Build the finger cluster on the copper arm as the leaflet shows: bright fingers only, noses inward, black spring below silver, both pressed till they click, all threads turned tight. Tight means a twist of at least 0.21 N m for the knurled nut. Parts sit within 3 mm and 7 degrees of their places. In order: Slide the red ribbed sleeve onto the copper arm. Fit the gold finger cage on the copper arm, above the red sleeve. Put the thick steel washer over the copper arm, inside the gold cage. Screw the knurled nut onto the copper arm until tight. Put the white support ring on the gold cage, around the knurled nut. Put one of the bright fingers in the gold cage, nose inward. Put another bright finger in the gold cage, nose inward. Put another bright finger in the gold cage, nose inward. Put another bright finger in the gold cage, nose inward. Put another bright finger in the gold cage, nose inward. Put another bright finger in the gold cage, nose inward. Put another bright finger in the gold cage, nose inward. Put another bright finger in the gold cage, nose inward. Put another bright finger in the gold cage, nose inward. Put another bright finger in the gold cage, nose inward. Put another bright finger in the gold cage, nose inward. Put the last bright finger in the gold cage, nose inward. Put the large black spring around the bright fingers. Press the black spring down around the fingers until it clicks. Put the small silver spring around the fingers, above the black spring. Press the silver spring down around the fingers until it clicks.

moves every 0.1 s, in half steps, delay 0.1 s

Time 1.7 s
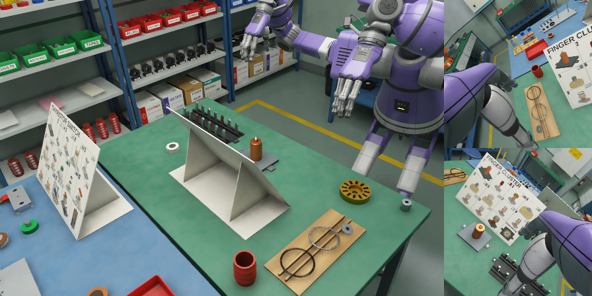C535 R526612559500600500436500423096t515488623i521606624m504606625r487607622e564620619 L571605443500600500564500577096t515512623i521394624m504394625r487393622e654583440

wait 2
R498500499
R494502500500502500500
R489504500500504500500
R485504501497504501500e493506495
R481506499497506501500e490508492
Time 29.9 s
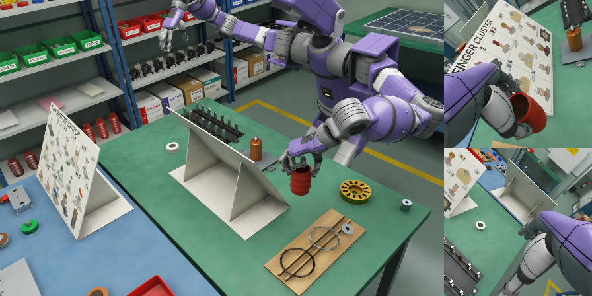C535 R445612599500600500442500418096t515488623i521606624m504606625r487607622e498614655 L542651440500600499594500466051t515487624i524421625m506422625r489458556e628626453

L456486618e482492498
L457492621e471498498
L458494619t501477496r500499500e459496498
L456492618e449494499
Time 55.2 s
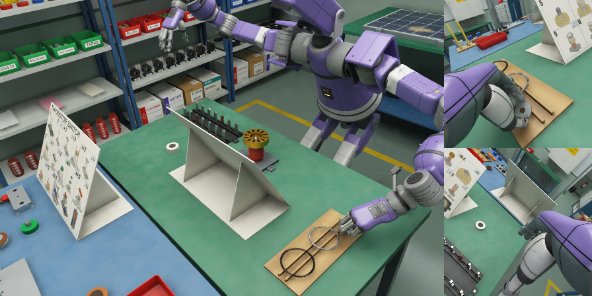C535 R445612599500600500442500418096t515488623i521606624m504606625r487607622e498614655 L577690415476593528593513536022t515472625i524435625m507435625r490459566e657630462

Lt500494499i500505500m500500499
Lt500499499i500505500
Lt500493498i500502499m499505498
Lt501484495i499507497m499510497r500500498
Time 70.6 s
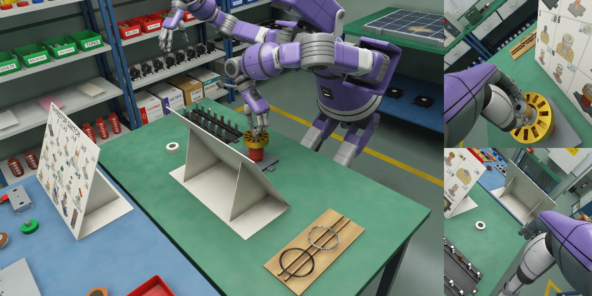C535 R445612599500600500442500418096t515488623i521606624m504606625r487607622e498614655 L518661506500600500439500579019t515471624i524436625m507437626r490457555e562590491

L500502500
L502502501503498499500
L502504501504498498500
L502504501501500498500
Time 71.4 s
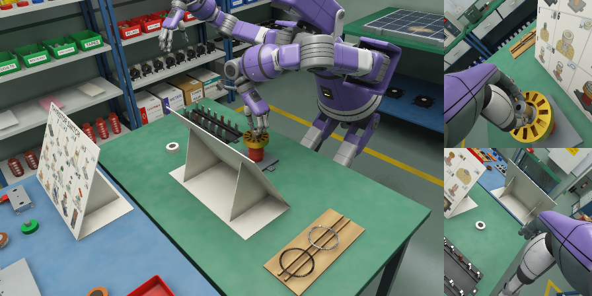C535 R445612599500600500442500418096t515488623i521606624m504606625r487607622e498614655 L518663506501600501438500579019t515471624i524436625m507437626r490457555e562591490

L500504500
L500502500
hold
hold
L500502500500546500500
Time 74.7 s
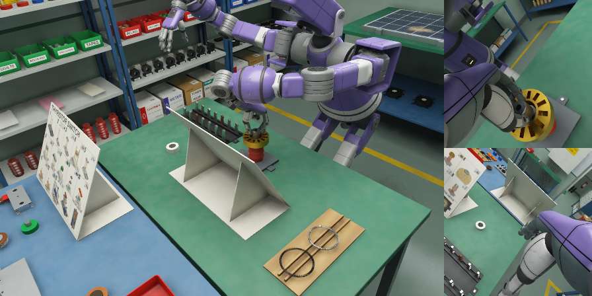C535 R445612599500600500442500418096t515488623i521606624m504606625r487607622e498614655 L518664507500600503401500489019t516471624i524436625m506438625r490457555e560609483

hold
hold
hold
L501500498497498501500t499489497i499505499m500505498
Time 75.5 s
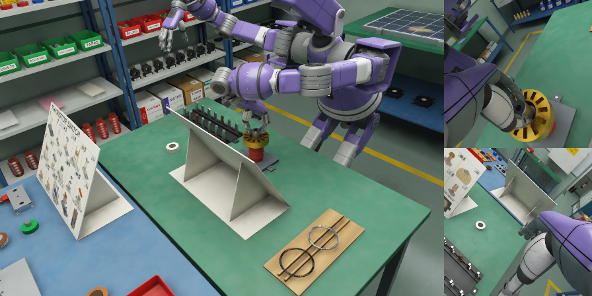C535 R445612599500600500442500418096t515488623i521606624m504606625r487607622e499614655 L518663507500600502400500491022t515473625i524435625m506437626r490457555e560608484

L500500500500406500500t501502500i500497500m500498500e531504460
L499500497500386500500t501504500i500495500m500492500r500501503
Re501500498 L499500497500384500500t500503500i500497500m500492499r500502506e565496439
L501500498502384501500i500498500m500494499r500502508
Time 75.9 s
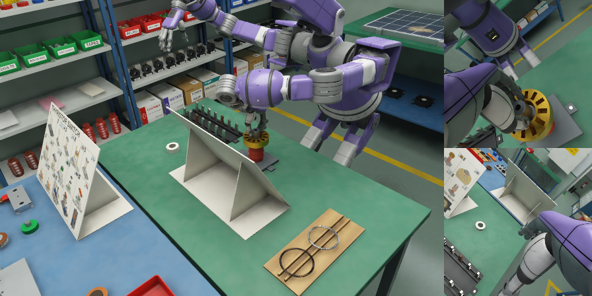C535 R445612599500600500442500418096t515488623i521606624m504606625r487607622e499614655 L518664506499600501429499429030t516476625i524431625m506432626r490458557e566609476

L501498498502382501500t499500500m500499500r500502506e590486438
L500498500502384501500r500501504
L500498500502382501500i499499501r500500503e599464457
L502498501501386503500i499499500
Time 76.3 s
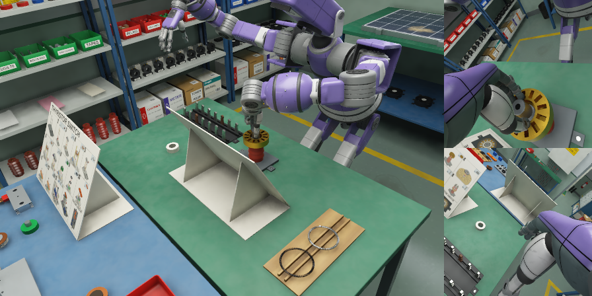C535 R445612599500600500442500418096t515488623i521606624m504606625r487607622e499614655 L518664506499600498520498402033t515477625i524430625m506429625r490460565e589604462

L502498501501388503500e570426496
L502500501503402502500
L499498502501414503500e520390545
L501500503499424502500
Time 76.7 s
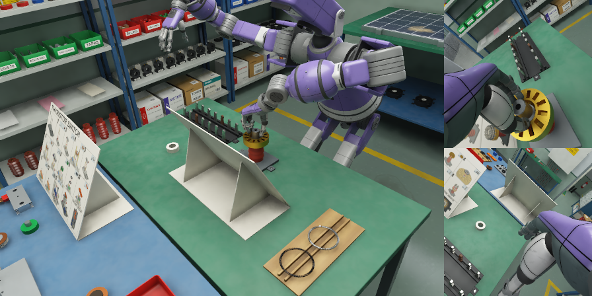C535 R445612599500600500442500418096t515488623i521606624m504606625r487607622e499614655 L518664506500600498578499437033t515477625i523429625m506429625r490460566e599592462

L502498501502440501500e485398578
L503498499502454501500e496456537
L503500499500462500500e500492507
L501500498500462500500e499506495
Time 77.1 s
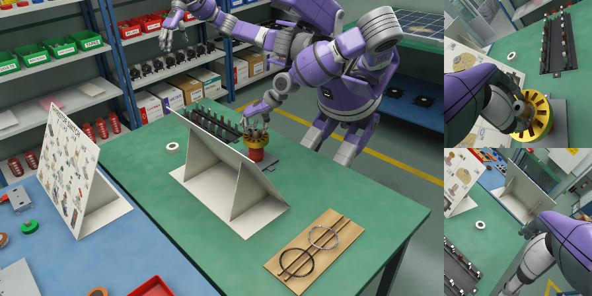C535 R445613599500600500442500418096t515488623i521606624m504606625r487607622e499614655 L518664506500600498597499474033t515477625i523429625m506429625r490460566e597572475

L497500501500462500500e499520483
L497498501499460502500e497528477
L500500500500442500500e486544473
L500500500500416500500e462560474
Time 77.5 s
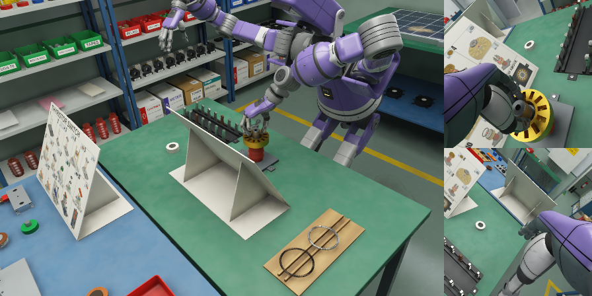C535 R445612599500600500442500418096t515488623i521606624m504606625r487607622e499614655 L518664506501600498599499512033t515477625i523429625m506429625r490460566e596579471

L500500500500398500500e434568490
L499500502500390500500
L499502502500386500500
L501500503498382499500
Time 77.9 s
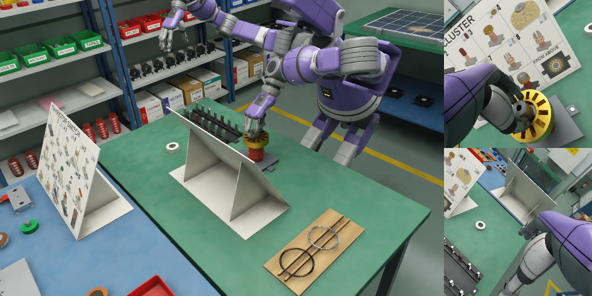C535 R445612599500600500442500418096t515488623i521606624m504606625r487607622e499614655 L518663506501600500568499574033t515477625i523429625m506429625r490460566e585587471

L501502503499382497500
L501502503499384497500
L501502503499384497500
L501502503499386497500e454512549
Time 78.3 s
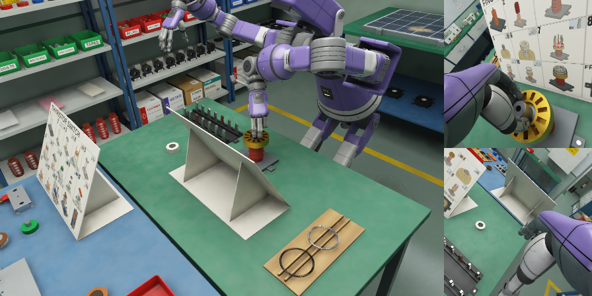C535 R445612599500600500442500418096t515488623i521606624m504606625r487607622e499614655 L518663506501600501485499599033t515477625i523429625m506429625r490460566e568590483

L501502503500412500500
L499500502500458500500e490498517
hold
hold
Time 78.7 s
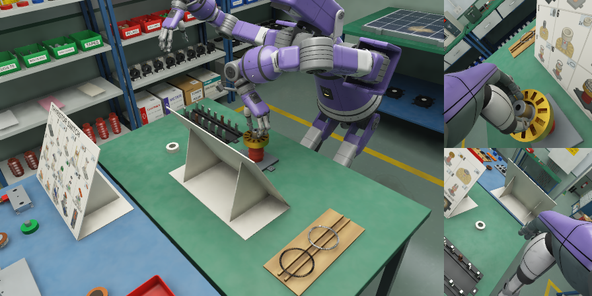C535 R445613599500600500442500418096t515488623i521606624m504606625r487607622e499614655 L518664506502600501438500579033t515477625i523429625m506429625r490460566e561592490

hold
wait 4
L498500499500502500500t500494500i500504500m500505500
L498500499500506500500
Lm500505500
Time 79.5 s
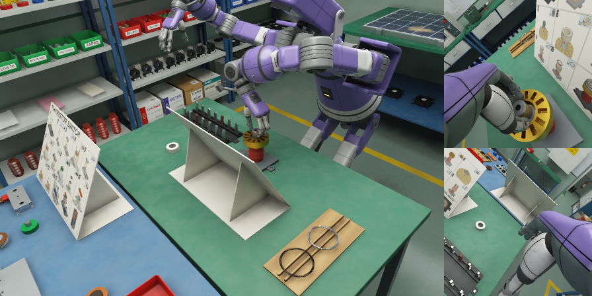C535 R445612599500600500442500418096t515488623i521606624m504606625r487607622e499614655 L518664506502600502439500579031t515476625i523430625m506430625r490460566e561592490

L500500500499504502500t500495500i500504501m500505500
L500500500499506502500t500500499m500505500
L500500500500516500500i500505500m500501500
L500500500500554500500t500495499i500502499m500502499
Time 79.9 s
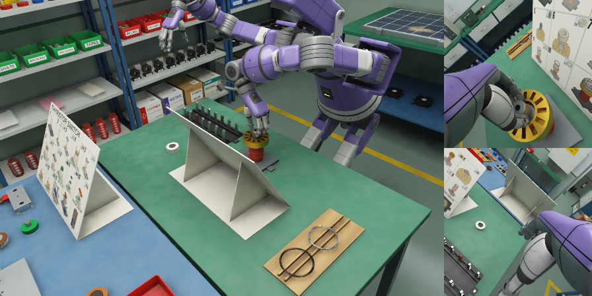C535 R445612599500600500442500418096t515488623i521606624m504606625r487607622e499614655 L518664506501600501443500582022t515472625i523434626m506435626r490460566e562591490

L500500500500594500500t501487497i500504498m500505497r500500498
L502500501500610500500t501481496i499506498m499508497r500500497e546474463
L503500499500614500500t500481495i499507498m499509497e556494443
L501500498500616500500r500500497
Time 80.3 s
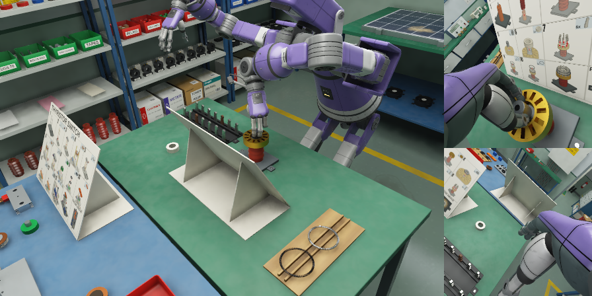C535 R445612599500600500442500418096t515488623i521606624m504606625r487607622e499614655 L518664506502600500499500600019t517471624i524436625m506436625r490459564e568588485

L500500496500616500500i499508498r500500497
L500500496500614500500t498483494i499507498
L500500496500612500500r500499497e593522435
L500500496500610500500
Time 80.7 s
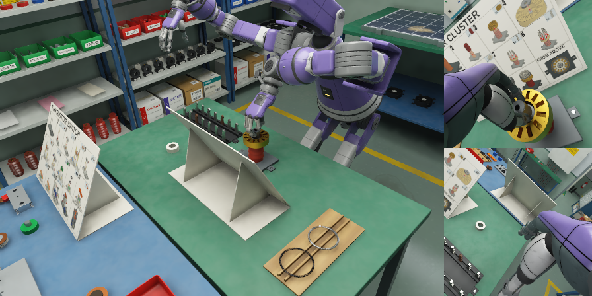C535 R445612599500600500442500418096t515488623i521606624m504606625r487607622e499614655 L518664507502600499576499565019t517470625i524437625m506436626r490459561e584590470

L500500496500604500500e576524460
L500500496502592501500r500499497
L498500496502580501500
L498500496502574501500
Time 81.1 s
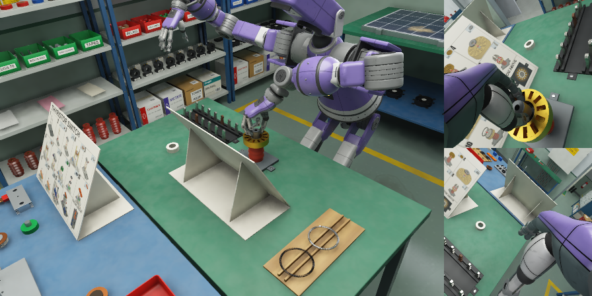C535 R445613599500600500442500418096t515488623i521606624m504606625r487607622e499614655 L518664507501600497600499492018t517470624i523436625m506436626r490458558e600595461

L498500496502572501500e510544483
L495500497502574501500t497483495m500509496r500499499e495576481
Re502500501 L495500497501576498500e481598486
L496500495501586498500e459598498
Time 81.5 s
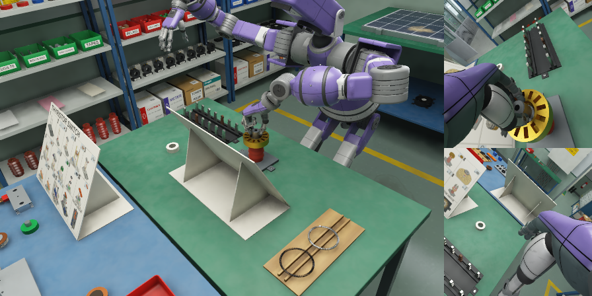C535 R445612599500600500442500418096t515488623i521606624m504606625r487607622e499613655 L518664506499600497581499441019t517470624i523437625m506436626r490457556e602605457

L498500496501602498500
L497500498501612498500
L496500500501616498500
L496500500501616498500t496483495e408502551
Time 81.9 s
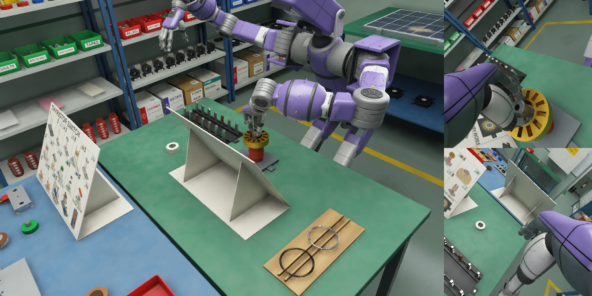C535 R445612599500600500442500418096t515488623i521606624m504606625r487607622e499614655 L518664506498600498519499402019t517470624i524436625m506436625r490457556e589620460

L497500501501618498500e404486561
L496500502501614498500e413482566
L497500505498618499500e422458570
L497500505498616499500e439432568
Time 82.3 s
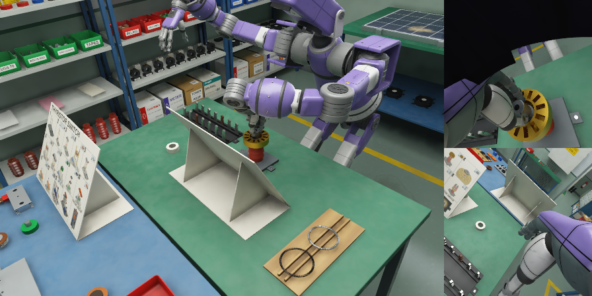C535 R445612599499600500442500418096t515488623i521606624m504606625r487607622e499613655 L518664506498600501437500423019t516470624i524436625m506435625r490457555e570619472

L498500503498616499500e451438564
L500500504499592497500e470462545
L500500504499546497500
hold
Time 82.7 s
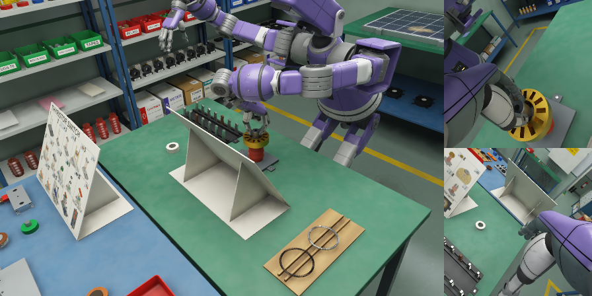C535 R445613599500600500442500418096t515488623i521606624m504606625r487607622e499614655 L518664506499600502400500495019t515470625i524436625m506435625r490457555e560608484

hold
hold
L501500503500496500500t498491497i500503499m500505498
L501500503500494500500t500501500i500501500m500501500
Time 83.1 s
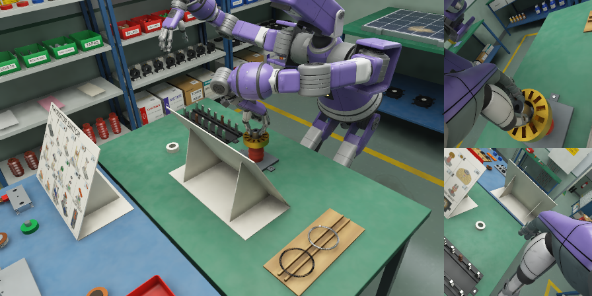C535 R445612599500600500442500418096t515488623i521606624m504606625r487607622e499614655 L518664506500600502400500497019t515470625i524436625m506435625r490457555e560608484

L501500503500490500500i500499500m500499500
L501500503501480498500t500501500i500498500m500498500
L501500503501444498500t500501500i500497500m500498500e515504483
L499500502500406500500t500502500i500497500m500497500
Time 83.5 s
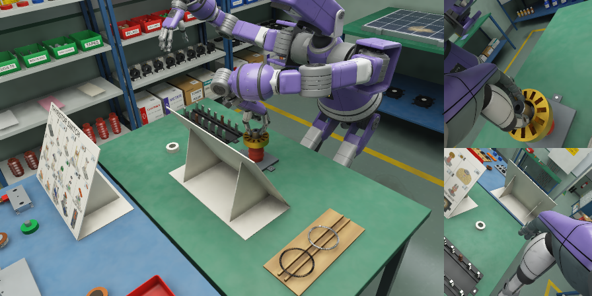C535 R445612599500600500442500418096t515488623i521606624m504606625r487607622e499614655 L518664507499600502402500482023t516472625i524434625m506434626r490457555e560608483

Re500502500 L501500498500390500500t500506500i499494500m500496500r500502504e549502446
L501500498502384501500r500503506
L499498497502386501500t500503500i500498500r500502507e578490437
L501500498502386501500r500501506
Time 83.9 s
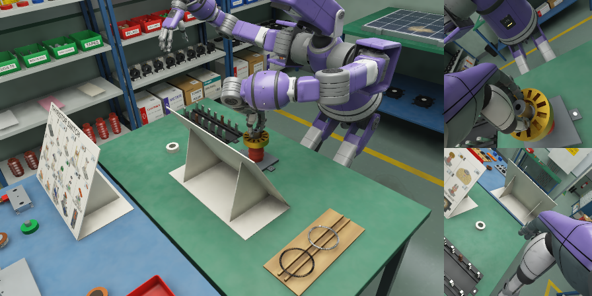C535 R445612599500600500442500418096t515488623i521606624m504606625r487607622e499614655 L518664506498600500447499415033t515477625i523428625m506430626r490459560e570609473

L501500498502384501500r500500504e593478447
L501498498502384501500r500500503
L500498500502388501500e583452476
L500500500501390503500
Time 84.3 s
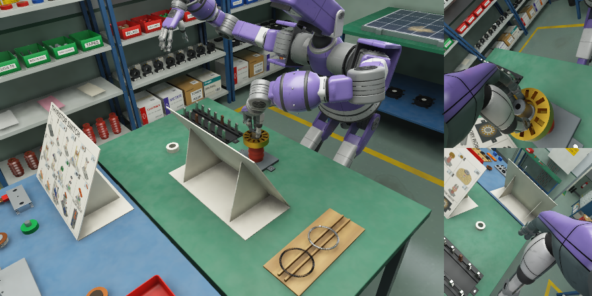C535 R445612599500600500442500418096t515488623i521606624m504606625r487607622e499614655 L518664506499600498531498405033t515477625i524430625m506429626r490460565e589604462

L502498501501398503500e546404521
L501498503501410503500
L501498503501422503500
L503498499502442501500e486406573
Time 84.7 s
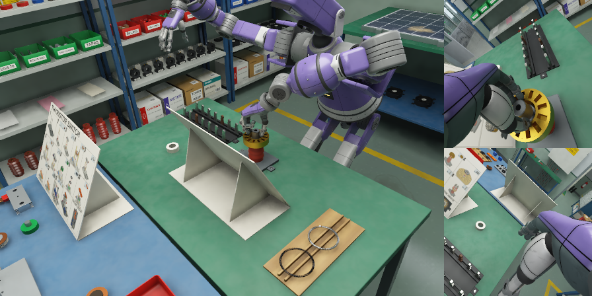C535 R445612599500600500442500418096t515488623i521606624m504606625r487607622e499614655 L518664506500600498587499450033t515477625i524430625m506429626r490459566e598584466

L504498498500460500500e498470527
L501502498500466500500e500496504
L498500499500468500500e499504497
L497498501500468500500e501514487
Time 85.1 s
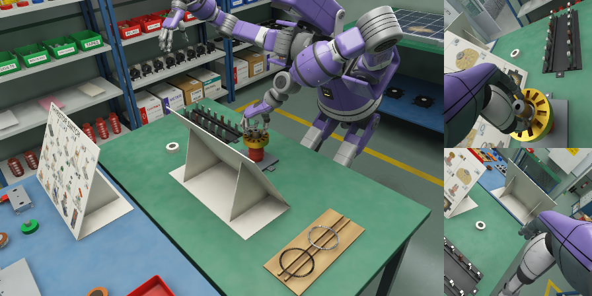C535 R445612599500600500442500418096t515488623i521606624m504606625r487607622e499614655 L518664506500600498598499479033t515477625i524430625m506429626r490459566e597572476

L500500500500468500500e500522481
L501500498499466502500e498528480
L500500500500444500500e485544475
L499500502500414500500e458562477
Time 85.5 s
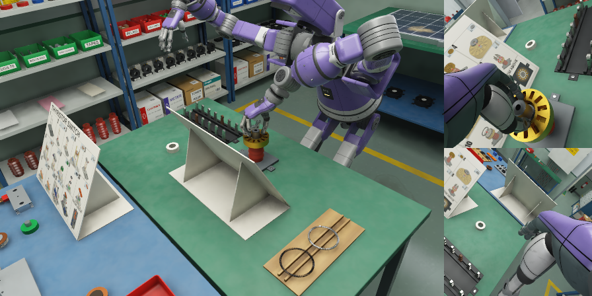C535 R445612599500600500442500418096t515488623i521606624m504606625r487607622e499614655 L518664506501600498599499514033t515477625i524430625m506429626r490459566e595579470

L500500500500396500500e431564493
L500500500500390500500
L499502502500386500500
L501502503498386499500e410516560
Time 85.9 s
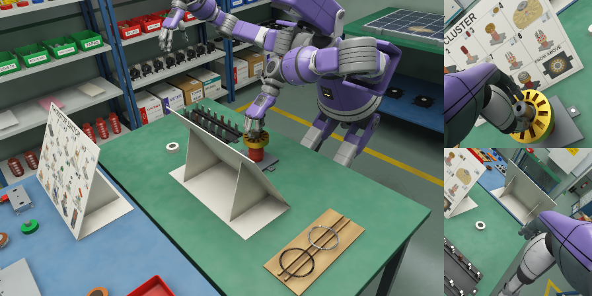C535 R445612599500600500442500418096t515488623i521606624m504606625r487607622e499614655 L518664506501600500565500576033t515477625i524430625m506429626r490459566e584587471

L501502503499386497500
L501502503499386497500
L501502503499382497500e444520550
L501502503501386498500e457502551
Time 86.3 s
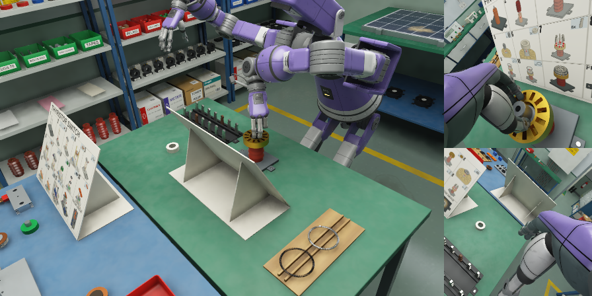C535 R445612599500600500442500418096t515488623i521606624m504606625r487607622e499614655 L518664506501600501484500599033t515477625i524430625m506429626r490459566e567592483

L501500503500414500500
L499498502500462500500
hold
hold
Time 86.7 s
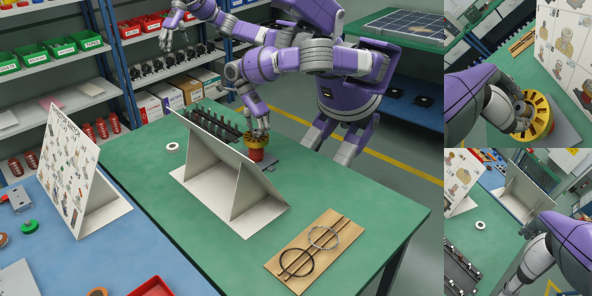C535 R445612599500600500442500418096t515488623i521606624m504606625r487607622e499614655 L518664506501600502438500579033t515477625i524430625m506429626r490459566e561593489

Lt500498500m500501500
L500500500500504500500t500494500i500505500m500506500
L500500500500506500500
Lt499494500i500505500m500506500
L500500500500504500500t499499500i500505500m500506500
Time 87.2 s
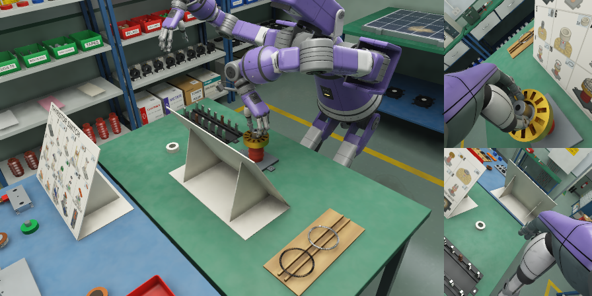C535 R445612599500600500442500418096t515488623i521606624m504606625r487607622e499614655 L518664506501600502441500580024t516473625i524434625m506434626r490459566e561593489

L500500500500506500500i500505500m500506499
L500500500500516500500t500496499i500501500m500502499
L500502500500554500500t501489497i499502499m500503498r500500499e516480493
L500502500500594500500t501482495i499505498m500506497r500500497
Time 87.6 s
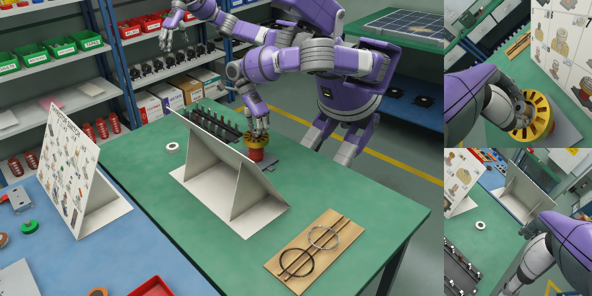C535 R445612599500600500442500418096t515488623i521606624m504606625r487607622e499614655 L518664506502600501446500584022t515473625i524436626m506437626r490459566e562592489

L500500500500612500500t501480494i499509497m500508497
L499500497500614500500i499509497r500500497e555500440
L499500497500614500500t501482495r500500497
L498500499500612500500
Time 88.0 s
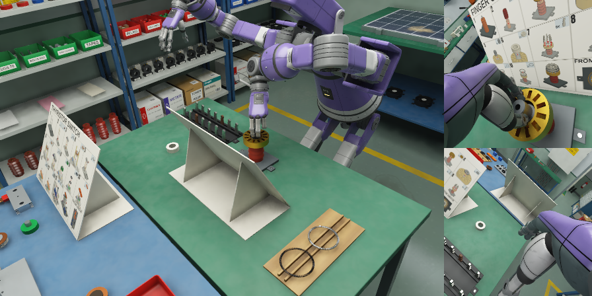C535 R445612599500600500442500418096t515488623i521606624m504606625r487607622e499614655 L518664506502600500522500598019t515471624i524436625m506438625r490459563e571589481

L498500499502616501500r500499497
L498500499502614501500e592522437
L498500499500608500500r500499497
L500500500500600500500e572520462
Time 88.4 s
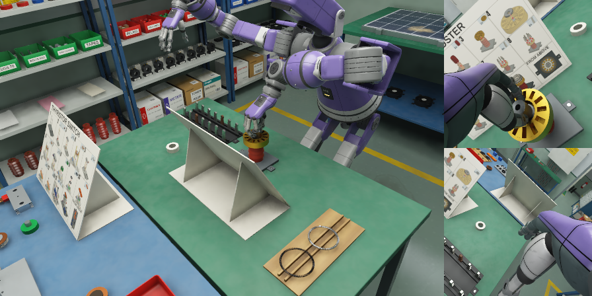C535 R445612599500600500442500418096t515488623i521606624m504606625r487607622e499614655 L518664506502600498593499537019t515471625i524436625m506438625r490458559e593593464

L498500499502592501500
L498500499502580501500r500499498
L498500499502574501500
L497500501500574500500e507540485
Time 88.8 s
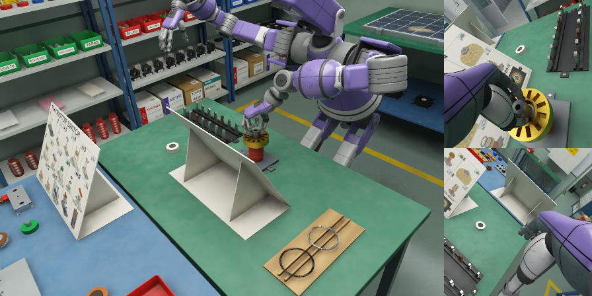C535 R445612599500600500442500418096t515488623i521606624m504606625r487607622e499614655 L518664506500600498596499471019t515470625i524436625m506438625r490458556e602598459

L497500501500574500500e495578481
Re500502500 L499500502500576500500e482600484
L500500500500586500500e464596497
L500500500498602499500
